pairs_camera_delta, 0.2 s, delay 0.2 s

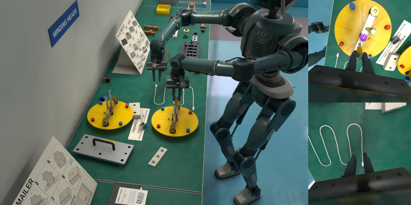R 15 -134 1870, 1 80 60, -100 5 -6, 20. L 112 -23 1647, 0 80 60, -100 1 0, 16. Base. Camera 1135, 0 -80 -60

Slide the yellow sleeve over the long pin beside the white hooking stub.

R: position x=+0 y=+0 z=+0 | L: position x=+1 y=+34 z=+27 rotation rx=-0.1 ry=+0.1 rz=+0.0 grip=-3
